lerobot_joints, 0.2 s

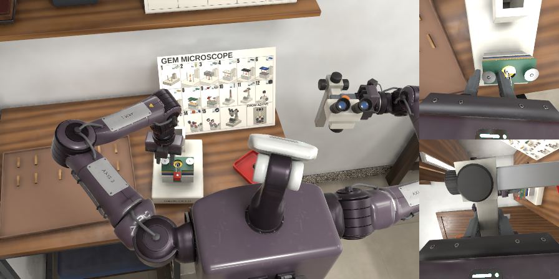R joints 39 80 -34 80 -63 79 119, 482 -348 345, 15 99 0, 0 0 -100, 30. L joints 105 36 -114 101 -73 9 136, 487 162 137, 0 0 -100, -29 -96 0, 33. Torso joints 830. Base. Camera -357 224 1404, 58 -14 -81, -17 -98 4
{"right_j1.pos": 38.8, "right_j2.pos": 79.6, "right_j3.pos": -34.2, "right_j4.pos": 80.1, "right_j5.pos": -63.5, "right_j6.pos": 79.5, "right_j7.pos": 119.3, "right_grip.pos": 27, "left_j1.pos": 105.5, "left_j2.pos": 36.4, "left_j3.pos": -114.2, "left_j4.pos": 100.7, "left_j5.pos": -72.8, "left_j6.pos": 9.3, "left_j7.pos": 136.1, "left_grip.pos": 30, "t1.pos": 829.9, "forward.pos": 0.0, "left.pos": 0.0, "turn_left.pos": 0.0}

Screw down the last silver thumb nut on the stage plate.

{"right_j1.pos": 37.9, "right_j2.pos": 79.5, "right_j3.pos": -32.5, "right_j4.pos": 80.3, "right_j5.pos": -64.2, "right_j6.pos": 79.2, "right_j7.pos": 119.4, "right_grip.pos": 0, "left_j1.pos": 103.2, "left_j2.pos": 37.3, "left_j3.pos": -111.1, "left_j4.pos": 100.4, "left_j5.pos": -75.1, "left_j6.pos": 7.8, "left_j7.pos": 162.3, "left_grip.pos": 30, "t1.pos": 829.6, "forward.pos": -0.1, "left.pos": 0.2, "turn_left.pos": 0.0}
